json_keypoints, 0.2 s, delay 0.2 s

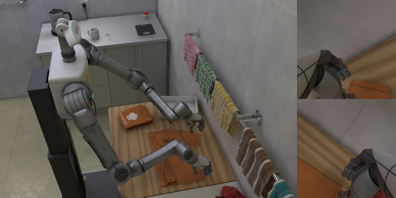R 661 -344 62, -1 0 -100, 100 0 -1, 34, tips 14 26 134, 25 75 136, 6 76 135, -11 76 131. L 733 -35 63, 0 0 -100, -98 -17 0, 40, tips 14 -23 134, 25 -79 135, 6 -79 135, -11 -79 131. Base. Camera 240 -1277 1400, 12 76 -63, 98 -18 -3
{"right": {"points": [662.0, -343.6, 182.0, 633.8, -343.9, 62.3, 687.5, -343.9, 61.7], "thumb": [14.5, 25.8, 134.5], "index": [25.1, 75.2, 135.9], "middle": [6.4, 76.2, 135.3], "ring": [-11.2, 76.1, 131.1]}, "left": {"points": [733.7, -35.2, 183.3, 703.9, -40.6, 63.3, 762.9, -30.2, 63.2], "thumb": [14.0, -22.7, 134.1], "index": [24.8, -78.9, 135.3], "middle": [6.3, -78.8, 135.3], "ring": [-11.2, -79.1, 131.5]}, "base": [0.0, 0.0, 0.000]}

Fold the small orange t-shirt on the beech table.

{"right": {"points": [662.2, -343.2, 177.4, 633.9, -343.6, 57.7, 688.0, -343.5, 57.1], "thumb": [14.3, 25.9, 134.5], "index": [25.8, 74.7, 135.1], "middle": [6.9, 75.9, 135.5]}, "left": {"points": [734.2, -35.0, 178.5, 708.5, -39.4, 58.5, 759.6, -30.5, 58.4], "thumb": [15.0, -31.1, 133.1], "index": [24.8, -74.8, 135.3], "middle": [6.3, -76.5, 135.4], "ring": [-11.2, -75.1, 131.5]}}
